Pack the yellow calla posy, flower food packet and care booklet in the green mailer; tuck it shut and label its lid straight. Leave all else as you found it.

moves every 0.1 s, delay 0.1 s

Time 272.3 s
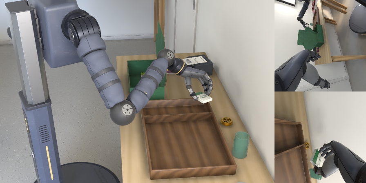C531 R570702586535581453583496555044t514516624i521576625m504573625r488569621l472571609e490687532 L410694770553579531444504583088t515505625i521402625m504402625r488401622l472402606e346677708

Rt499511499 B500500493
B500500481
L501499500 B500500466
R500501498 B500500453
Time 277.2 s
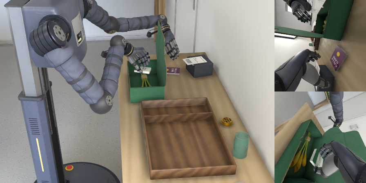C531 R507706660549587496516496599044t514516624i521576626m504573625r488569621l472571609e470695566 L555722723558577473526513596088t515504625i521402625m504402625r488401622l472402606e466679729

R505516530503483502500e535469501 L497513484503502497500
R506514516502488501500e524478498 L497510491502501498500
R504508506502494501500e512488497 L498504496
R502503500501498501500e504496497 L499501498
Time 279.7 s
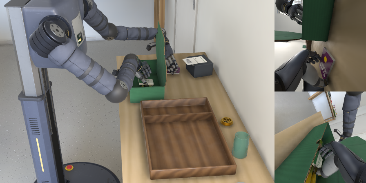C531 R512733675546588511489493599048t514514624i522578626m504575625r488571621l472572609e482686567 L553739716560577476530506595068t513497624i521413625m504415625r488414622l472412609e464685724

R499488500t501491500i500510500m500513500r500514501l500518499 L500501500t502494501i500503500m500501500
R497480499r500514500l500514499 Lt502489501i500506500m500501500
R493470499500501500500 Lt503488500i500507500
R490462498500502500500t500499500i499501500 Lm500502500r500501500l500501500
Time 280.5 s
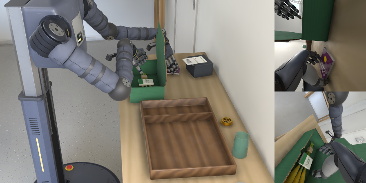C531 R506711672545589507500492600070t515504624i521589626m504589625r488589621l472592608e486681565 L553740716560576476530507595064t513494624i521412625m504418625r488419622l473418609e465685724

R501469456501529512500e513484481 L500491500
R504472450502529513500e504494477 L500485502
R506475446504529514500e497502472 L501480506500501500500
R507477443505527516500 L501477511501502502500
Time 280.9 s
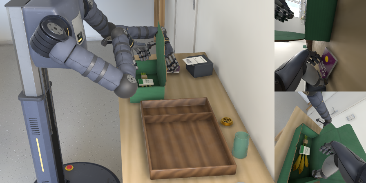C531 R505698654530595494540493591070t515504624i521589626m504589625r488589621l472592608e491675558 L553736717560577476530507595063t514494624i522412625m504420625r488421622l473419609e463684725

R510480441507525517500 L502477521502503504500
R511482439509524516500 L502480529503503505500
R512485438511523515500 L499481536505502504500
R512487437514522514500 L496482539505500501500
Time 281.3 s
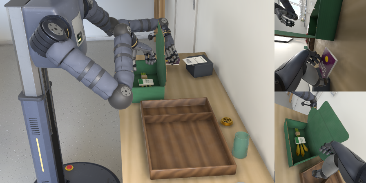C531 R508689629506600498572497569070t515504624i521589626m504589625r488589621l472592608e486678541 L554727725555580476533506594063t514494624i522412625m504420625r488421622l473419609e468678729

R511489436516520512500 L491482539504497498500
R510491436517519510500 L487482537501495497500
R509493436518519508500e444505448 L484483532498495496500
R509496435519519505500e435502451 L484484526495496496500
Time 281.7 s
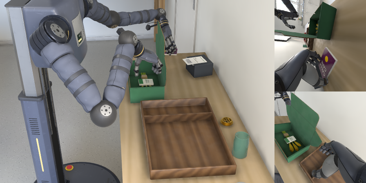C531 R512684603491597522590499544070t515504624i521589626m504589625r488589621l472592608e471680518 L551720741557580481530501595063t514494624i522412625m504420625r488421622l473419609e468671735

R508499436520519503500e428496454 L488489517496497497500
R507500436521519501500e425490460 L494494509498498498500
R507501436521520499500e424486469 L498497503
R506502437520521497500e428486481
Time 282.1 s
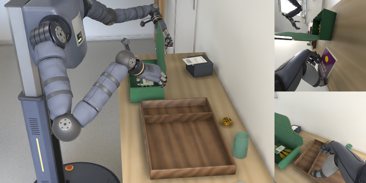C531 R516682577496585552599495516070t515504624i521589626m504589625r488589621l472592608e441679499 L546715749561576480526505597063t514494624i522412625m504420625r488421622l473419609e464669738

R505502440519520496500e436491493
R505503446517519496500e448499504
R504503458513515497500e464505509
R502503473509510498500 L500500500
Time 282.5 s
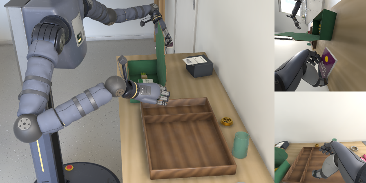C531 R519682553518567572598490485070t515504624i521589626m504589625r488590621l472592608e414675494 L546714750561576480526505597063t514494624i522412625m504420625r488421622l473419609e463669738

R501502487504505499500
hold
L500500500
hold
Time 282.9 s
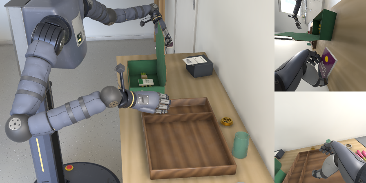C531 R520682545526561575596489475070t515504624i521589626m504589625r488589621l472592608e408677497 L546714750561576480525505597063t514494624i522412625m504420625r488421622l473419609e463669738

Rt500504500i500498500m500496500r500495500l500494501 L499500500499500500500
Rt500512500i500490500m500488500r500487500l500486501 L492498499498501500500
Rt500512500m500488500l500487500 L483497499497502499500
Rt500511500i500490500m500488500r500488500l500489500 L469495498496503498500
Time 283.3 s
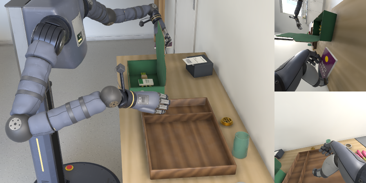C531 R520682545526561575596489475061t515509625i521586626m504584626r488584621l472584610e408677497 L545714749561576479526506596063t514494624i522412625m504420625r488421622l473419609e462669738

Rt500510500i500489500m500495500r500495500l500496500 L458494495494503498500
Rt500502500i500494500m500495500r500495500l500497500 L452493489493503498500e450508504
Rt500503500i500495500m500497500l500498500 L452494482494503497500
R500500499i500497499m500498499 L458494472496501498500
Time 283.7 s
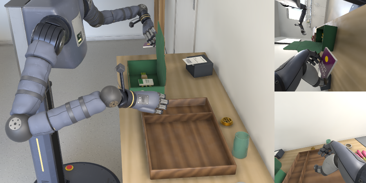C531 R520682546526561575596489475037t515520625i521573626m504572626r488572621l472574609e408677497 L526711746563572470531513594063t514494624i522412625m504420625r488421622l473419609e446673740

Rt501507499i500494499m500498499 L466495463497499499500
Rt500502500i500498500m500499500 L477496454498498500500
Ri500501500 L486498448500497500500
L493498446502495500500e470514479
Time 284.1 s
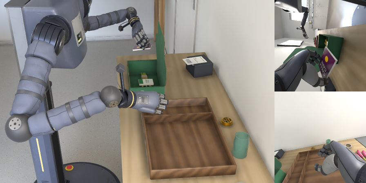C531 R520682545526561575596489475029t515525624i521568625m504570625r488571621l472573609e408677497 L514709732564570468529516594063t514494624i522412625m504420625r488421622l473419609e425680734

L496498445502494501500e475511481
L499498443502494502500t500489500i499511500e481510482
L501498443502494502500
L502499443502494502500
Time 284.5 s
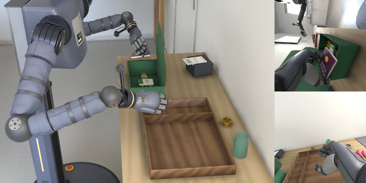C531 R520682545526561575596489475032t515523625i521570625m504570625r488571621l472573609e408677497 L512709706565572478520512597063t514494624i521412625m504420625r488421622l473419609e414685726

L502502444502494503500
L504505448502494505500
L506508454502494506500
L507510466502496505500
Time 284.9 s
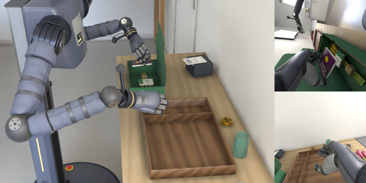C531 R520682545526561575596489475032t515523625i521570625m504570625r488571621l472573609e408677497 L513710686563576486511510599063t513494624i521413625m504420625r488421622l473419609e412689720

L506509479502498504500
L504505490
L501502497500500501500
hold
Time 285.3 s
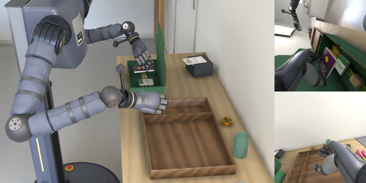C531 R520682545526561575596489475032t515523625i521570625m504570625r488571621l472573609e408677497 L515713676559580491506507600063t513494624i521413625m504420625r488421622l473419609e416692719

hold
L502503501
L504508501500501502500
L506515501499502503500
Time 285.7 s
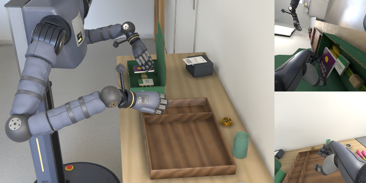C531 R520682545526561575596489475032t515523625i521570625m504570625r488571621l472573609e408677497 L515714676559580490506508600063t513494624i521413625m504420625r488421622l473419609e416692719

L507520502499502503500
L506523501500502502500
L504524501t502488500e503505493
L501521500
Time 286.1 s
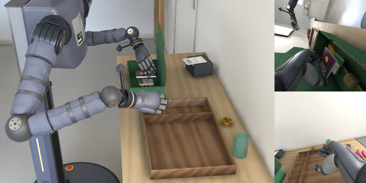C531 R520682545526561575596489475032t515523625i521570625m504570625r488571621l472573609e408677497 L518722676556582488508509599063t513494624i521413625m504420625r488421622l473419609e420693719

L500515500
L499510500
L500506500
hold
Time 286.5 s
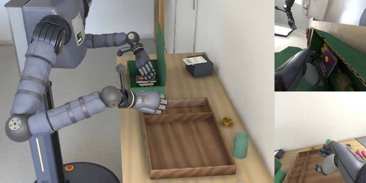C531 R520682545526561575596489475032t515523625i521570625m504570625r488571621l472573609e408677497 L518729676555582488509508599063t514494624i521412625m504420625r488421622l473419609e419694716

hold
hold
hold
L500500500t501491500i500508500
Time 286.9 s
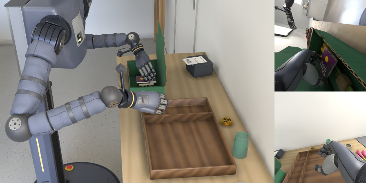C531 R520682545526561575596489475032t515523625i521570625m504570625r488571621l472573609e408677497 L518730676555582488509508599063t514494624i521412625m504420625r488421622l473419609e419694716

L500501500t500497500i500503500
Lt500501500i500499500m500499500r500499500l500499500
Lt500502500i500498500m500497500r500497500l500497500
L499496500t500506500i500494500m500493500r500493500l501495500
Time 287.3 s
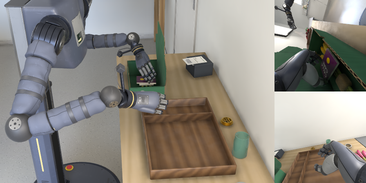C531 R520682545526561575596489475032t515523625i521570625m504570625r488571621l472573609e408677497 L518730676555582488509508599063t514494624i521413625m504419625r488421622l473418609e419694716

L498491500t501511500i500490500m500485500r500483500l500488498
L495480500t501507500i500493500m500487500r500485500
L490470500r500490500l500493498
L482462502498500501500t501500500l500495498e489491509
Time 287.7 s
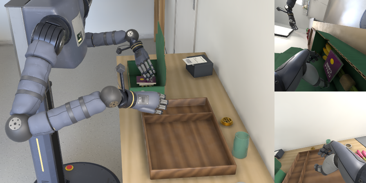C531 R520682545526561575596489475032t515523625i521570625m504570625r488571621l472573609e408677497 L517724676555582488509508599085t514503625i521403626m504405626r488405622l473406608e419693717

L476458507495501502500e484489509
L472461516490502503500
L471468524487503504500
L476478524488502504500
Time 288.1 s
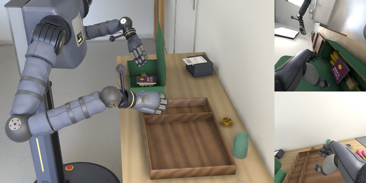C531 R520682545526561575596489475032t515523625i521570625m504570625r488571621l472573609e408677497 L506707680553582479510519598085t515503624i521403626m504403625r488403622l472402606e412688721

L484487518491501503500
L492494510
hold
L500500500499500500500
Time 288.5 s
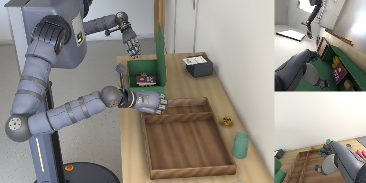C531 R520682545526561575596489475032t515523625i521570625m504570625r488571621l472573609e408677497 L500702686549581470511529595085t515504624i521403626m504403625r488403622l472402606e406685722

hold
L500500500500500500500
hold
B498500495
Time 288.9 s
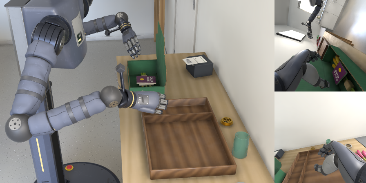C531 R520682545526561575596489475032t515523625i521570625m504570625r488571621l472573609e408677497 L500702686549581469511530595085t515504624i521403626m504403625r488403622l472402606e406685722

B495500488
B491500478
L499500500 B487500469
R498500499 B483501460
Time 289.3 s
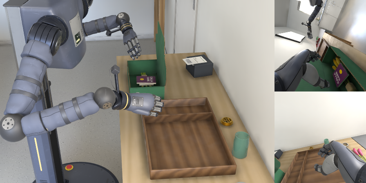C531 R516682542528561574595490472032t515523625i521570625m504570625r488571621l472573609e402677497 L500702684548581468514530595085t515504624i521403626m504403625r488403622l472402606e408685722

B479501452
L500499499 B476501446
R499499500 B474501440
L500500500500501500500 B472502433
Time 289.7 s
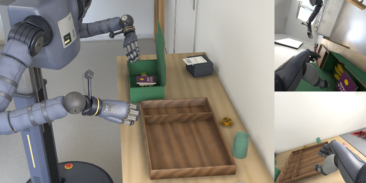C531 R496682530538561570591490459032t515523625i521570625m504570625r488571621l472573609e377677501 L500702673543581461526530592085t515504624i521403626m504403625r488403622l472402606e414685723

R499499500 L500500500 B469502428
B467502425
B466503422
B465503418
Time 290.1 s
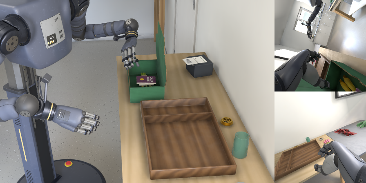C531 R458682516554561558578489439032t515523625i521570625m504570625r488571621l472573609e341676514 L496702654533581452548530583085t515504624i521403626m504403625r488403622l472402606e424685724

B464503418
B464503418
R500500501 B464503417
B465503419
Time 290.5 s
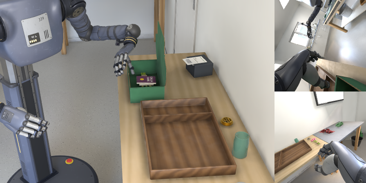C531 R416682512567561543561489421032t515523625i521570625m504570625r488571621l472573609e302676539 L487702635520581445567530568085t515504624i521403626m504403625r488403622l472402606e435685722

B466503422
B467503426
B469502430
B471502436
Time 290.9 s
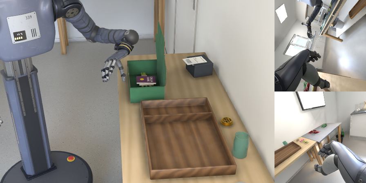C531 R381682517574561528543489410032t515523625i521570625m504570625r488571621l472573609e272677571 L477702622508581442580529553085t515504624i521403626m504403625r488403622l472402606e444685717

B474502441
B477502447
R501500499 B481501455
R502500499 L501500500 B484501463
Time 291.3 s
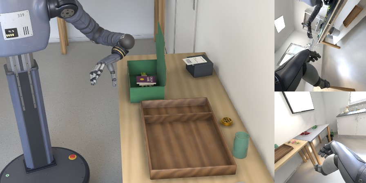C531 R352682527578561515526489404032t515523625i521570625m504570625r488571621l472573609e255677599 L465702614497581442588530537085t515504624i521403626m504403625r488403622l472402606e450685712

B487501470
B491501478
B495501487
R501501499 L501501500500499500500 B498501496
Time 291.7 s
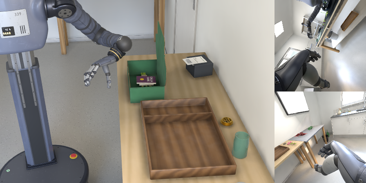C531 R339682534579561507517489402032t515523625i521570625m504570625r488571621l472573609e248677615 L459702610492581442591530529085t515504624i521403626m504403625r488403622l472402606e453685710

B500501504
R501500499 B501501513
B501501521
R501500500 B500501529
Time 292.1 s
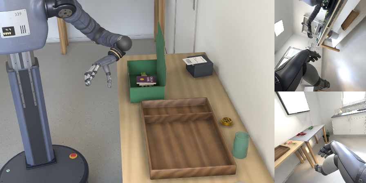C531 R342682533579561509519489402032t515523625i521570625m504570625r488571621l472573609e249677614 L460702612494581442590530532085t515504624i521403626m504403625r488403622l472402606e452685711

L500500501 B500501538
R501500501 B500501546
L501500501 B501501552
R501500500 B501501558
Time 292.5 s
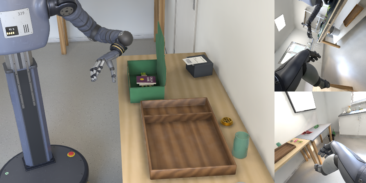C531 R357682532577561518531489405032t515523625i521570625m504570625r488571621l472573609e255677602 L465702624501581442586529542085t515504624i521403626m504403625r488403622l472402606e446685721

B501501564
B500501569
B500501573
B500501577
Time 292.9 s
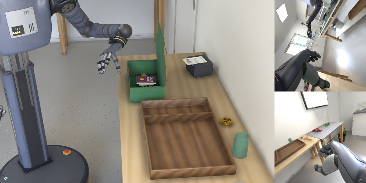C531 R379682532573561531546489412032t515523625i521570625m504570625r488571621l472573609e268677582 L470702642510581443577530556085t515504624i521403626m504403625r488403622l472402606e433685735

L500499501 B500501580
R501500500 B500501583
B500501584
B500501585
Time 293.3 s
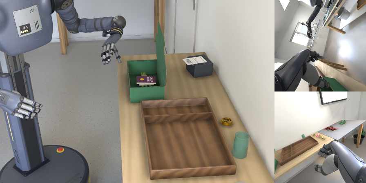C531 R409682540564561547566489425032t515523625i521570625m504570625r488571621l472573609e289677562 L472702668524581447562530573085t515504624i521403626m504403625r488403622l472402606e414685750

B500501584
B500501583
B500501581
B500501579
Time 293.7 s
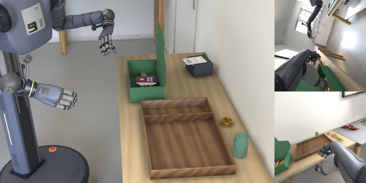C531 R441682558548561563584489446032t515523625i521570625m504570625r488571621l472573609e316677547 L466702698537581455539530587085t515504624i521403626m504403625r488403622l472402606e390685759

B500501575
B500501571
B500501566
B500501561
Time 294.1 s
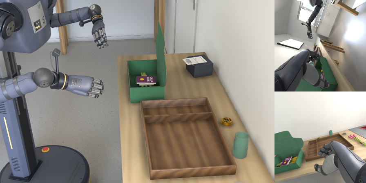C531 R460682575535561571593489464032t515523625i521570625m504570625r488571621l472573609e343677539 L456702717545581464522530593085t515504624i521403626m504403625r488403622l472402606e368685763

L500500499 B500501554
B499501548
R499500499 B499502541
B499502534
